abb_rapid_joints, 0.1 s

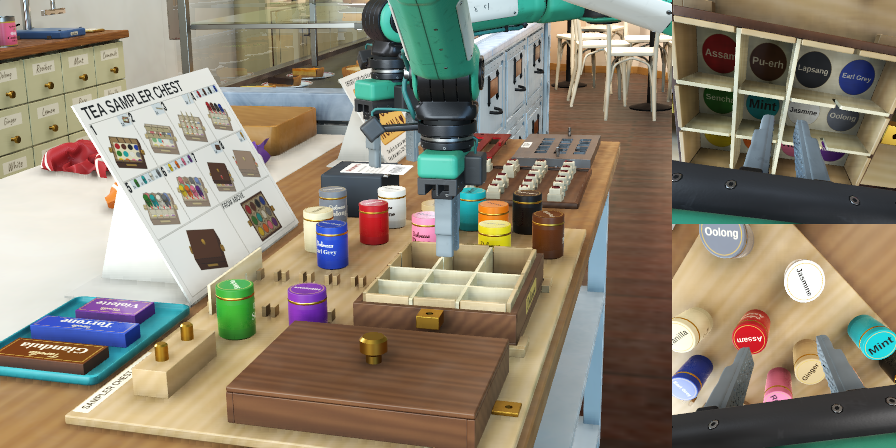R joints 95 49 -98 90 -87 86 -102, 643 -314 137, 0 1 -100, -61 -79 0, 61. L joints 113 13 -123 108 105 -58 85, 489 5 97, 0 0 -100, -1 -100 0, 20. Torso joints 556. Base. Camera 231 1196 451, 31 -92 -26, -95 -31 -3
T_ROB_R: MoveAbsJ [94.6,49.1,-97.8,90.1,-86.8,85.5,-101.6], vmax, fine, tool0;
T_ROB_R: g_MoveTo 61.5;
T_ROB_L: MoveAbsJ [112.7,12.6,-122.9,108.4,104.8,-58.0,84.6], vmax, fine, tool0;
T_ROB_L: g_MoveTo 19.8;
Set_torso [555.9];
Set_base [0.0,0.0,0.0];

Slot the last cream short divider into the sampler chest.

T_ROB_R: MoveAbsJ [94.6,49.0,-97.9,90.0,-86.8,85.5,-101.6], vmax, fine, tool0;
T_ROB_L: MoveAbsJ [112.3,13.4,-121.0,104.2,107.0,-61.2,72.0], vmax, fine, tool0;
T_ROB_L: g_MoveTo 22.8;
Set_base [-0.2,0.0,0.0];
